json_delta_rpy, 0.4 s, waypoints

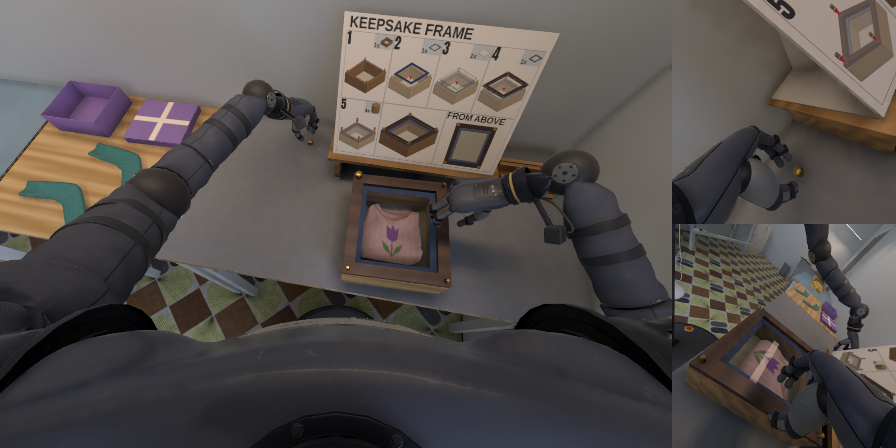R 361 -257 919, 1 5 -100, 13 99 5, 37, tips 15 21 124, 24 73 125, 7 72 125, -10 40 66, -21 39 60. L 687 89 844, 2 -2 -100, -78 63 -3, 27, tips 15 -26 125, 24 -68 126, 6 -67 125, -10 -40 66, -21 -39 59. Base. Head 0 66. Camera 110 0 1467, 41 0 -91, 0 -100 0

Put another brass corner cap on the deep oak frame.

{"right": {"position": {"x": -0.1, "y": 0.1, "z": 0.0}, "thumb": {"thumb_x": 0.2, "thumb_y": 0.7, "thumb_z": 0.0}, "index": {"index_x": 0.0, "index_y": 0.5, "index_z": 0.0}, "middle": {"middle_x": 0.0, "middle_y": 0.3, "middle_z": 0.0}, "ring": {"ring_x": -0.1, "ring_y": -0.3, "ring_z": -0.3}, "little": {"little_x": 0.2, "little_y": -0.1, "little_z": -0.1}}, "left": {"position": {"x": 12.5, "y": -9.0, "z": -47.4}, "rotation": {"roll": 0.0, "pitch": -0.1, "yaw": 0.0}, "thumb": {"thumb_x": -0.1, "thumb_y": -0.1, "thumb_z": 0.0}, "index": {"index_x": 0.0, "index_y": 0.1, "index_z": 0.0}, "middle": {"middle_x": 0.0, "middle_y": 0.1, "middle_z": 0.0}, "ring": {"ring_x": 0.0, "ring_y": 0.0, "ring_z": 0.1}, "little": {"little_x": 0.8, "little_y": 0.1, "little_z": 0.2}}, "head": {"pan": 0.1, "tilt": 0.0}}
